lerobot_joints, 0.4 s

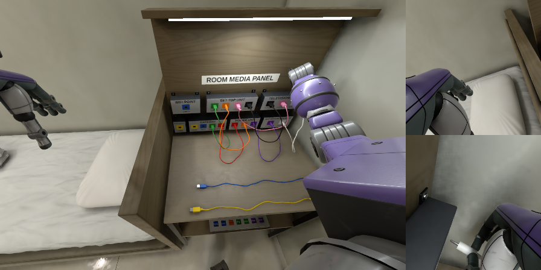R joints 55 52 4 58 -1 -95 91, 409 -711 984, 17 -13 -98, -54 -84 1, 0, tips 19 35 106, 19 55 108, 7 46 62, -10 44 55. L joints 98 45 -50 122 63 -107 61, 468 152 1187, 0 0 -100, -100 0 0, 96, tips 15 12 123, 21 -106 124, 4 -106 125, -13 -107 122. Torso joints 484. Base. Head -27 46. Camera 131 -36 1376, 62 -31 -72, -45 -89 0
{"right_j1.pos": 54.6, "right_j2.pos": 52.1, "right_j3.pos": 4.4, "right_j4.pos": 57.9, "right_j5.pos": -0.6, "right_j6.pos": -95.1, "right_j7.pos": 91.2, "right_grip.pos": 0, "right_thumb_x.pos": 18.9, "right_thumb_y.pos": 35.0, "right_thumb_z.pos": 105.9, "right_index_x.pos": 18.6, "right_index_y.pos": 55.2, "right_index_z.pos": 108.3, "right_middle_x.pos": 6.8, "right_middle_y.pos": 45.7, "right_middle_z.pos": 61.6, "right_ring_x.pos": -10.2, "right_ring_y.pos": 43.6, "right_ring_z.pos": 54.7, "left_j1.pos": 98.0, "left_j2.pos": 45.0, "left_j3.pos": -49.7, "left_j4.pos": 121.6, "left_j5.pos": 63.0, "left_j6.pos": -107.4, "left_j7.pos": 60.6, "left_grip.pos": 100, "left_thumb_x.pos": 15.1, "left_thumb_y.pos": 12.0, "left_thumb_z.pos": 123.1, "left_index_x.pos": 21.1, "left_index_y.pos": -105.7, "left_index_z.pos": 124.2, "left_middle_x.pos": 4.0, "left_middle_y.pos": -106.2, "left_middle_z.pos": 125.3, "left_ring_x.pos": -12.5, "left_ring_y.pos": -106.9, "left_ring_z.pos": 121.5, "t1.pos": 483.5, "forward.pos": 0.0, "left.pos": 0.0, "turn_left.pos": 0.0, "pan.pos": -26.8, "tilt.pos": 45.8}

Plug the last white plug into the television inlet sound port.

{"right_j1.pos": 49.5, "right_j2.pos": 53.4, "right_j3.pos": 6.5, "right_j4.pos": 63.5, "right_j5.pos": 2.6, "right_j6.pos": -93.8, "right_j7.pos": 86.5, "right_grip.pos": 0, "right_thumb_x.pos": 19.3, "right_thumb_y.pos": 46.1, "right_thumb_z.pos": 99.2, "right_index_x.pos": 20.6, "right_index_y.pos": 45.3, "right_index_z.pos": 102.5, "right_middle_x.pos": 6.8, "right_middle_y.pos": 45.7, "right_middle_z.pos": 61.5, "right_ring_x.pos": -10.2, "right_ring_y.pos": 43.7, "right_ring_z.pos": 54.7, "left_j1.pos": 98.0, "left_j2.pos": 45.0, "left_j3.pos": -49.7, "left_j4.pos": 121.6, "left_j5.pos": 63.0, "left_j6.pos": -107.4, "left_j7.pos": 60.6, "left_grip.pos": 100, "left_thumb_x.pos": 15.1, "left_thumb_y.pos": 12.0, "left_thumb_z.pos": 123.1, "left_index_x.pos": 21.1, "left_index_y.pos": -105.7, "left_index_z.pos": 124.2, "left_middle_x.pos": 4.0, "left_middle_y.pos": -106.2, "left_middle_z.pos": 125.3, "left_ring_x.pos": -12.5, "left_ring_y.pos": -106.9, "left_ring_z.pos": 121.5, "t1.pos": 483.6, "forward.pos": 0.0, "left.pos": 0.0, "turn_left.pos": 0.0, "pan.pos": -26.7, "tilt.pos": 45.8}
